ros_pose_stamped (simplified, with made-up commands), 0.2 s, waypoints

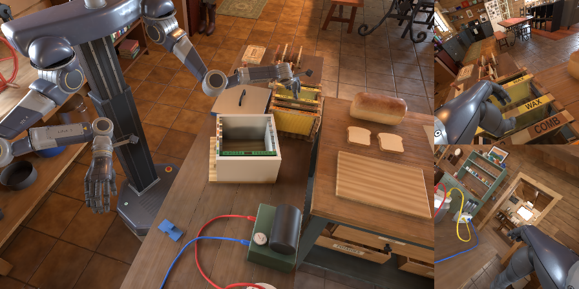R 410 -338 293, 44 -37 -82, 63 -52 57, 96, tips 15 -12 123, 21 106 124, 4 106 125, -13 107 122, -28 104 102. L 521 631 189, 30 17 -94, 45 -89 -2, 32, tips 15 -23 124, 24 -70 125, 6 -70 125, -10 -40 66, -22 -39 60. Base. Camera 961 -433 1065, -44 48 -76, 74 67 -1
right_pose: {position: {x: 0.4097, y: -0.3380, z: 0.2926}, orientation: {x: 0.864, y: 0.405, z: 0.125, w: 0.272}}
right_gripper: {position: 0.0960}
right_thumb: {thumb_x: 0.0150, thumb_y: -0.0121, thumb_z: 0.1231}
right_index: {index_x: 0.0211, index_y: 0.1057, index_z: 0.1242}
right_middle: {middle_x: 0.0040, middle_y: 0.1064, middle_z: 0.1253}
right_ring: {ring_x: -0.0125, ring_y: 0.1067, ring_z: 0.1216}
right_little: {little_x: -0.0281, little_y: 0.1044, little_z: 0.1022}
left_pose: {position: {x: 0.5211, y: 0.6309, z: 0.1886}, orientation: {x: -0.958, y: -0.226, z: -0.167, w: 0.051}}
left_gripper: {position: 0.0321}
left_thumb: {thumb_x: 0.0150, thumb_y: -0.0230, thumb_z: 0.1239}
left_index: {index_x: 0.0237, index_y: -0.0699, index_z: 0.1250}
left_middle: {middle_x: 0.0059, middle_y: -0.0703, middle_z: 0.1247}
left_ring: {ring_x: -0.0098, ring_y: -0.0401, ring_z: 0.0664}
left_little: {little_x: -0.0216, little_y: -0.0395, little_z: 0.0600}
base: {forward: 0.0000, left: 0.0000, turn_left: 0.000}

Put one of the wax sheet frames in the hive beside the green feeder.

right_pose: {position: {x: 0.4097, y: -0.3382, z: 0.2926}, orientation: {x: 0.865, y: 0.405, z: 0.125, w: 0.268}}
right_thumb: {thumb_x: 0.0149, thumb_y: -0.0120, thumb_z: 0.1231}
right_index: {index_x: 0.0211, index_y: 0.1056, index_z: 0.1243}
right_ring: {ring_x: -0.0126, ring_y: 0.1067, ring_z: 0.1216}
left_pose: {position: {x: 0.5216, y: 0.6301, z: 0.1759}, orientation: {x: -0.958, y: -0.226, z: -0.167, w: 0.051}}
left_gripper: {position: 0.0322}
left_thumb: {thumb_x: 0.0151, thumb_y: -0.0229, thumb_z: 0.1239}
left_index: {index_x: 0.0238, index_y: -0.0701, index_z: 0.1250}
left_middle: {middle_x: 0.0058, middle_y: -0.0705, middle_z: 0.1248}
left_little: {little_x: -0.0214, little_y: -0.0395, little_z: 0.0601}
base: {forward: 0.0000, left: -0.0001, turn_left: 0.000}
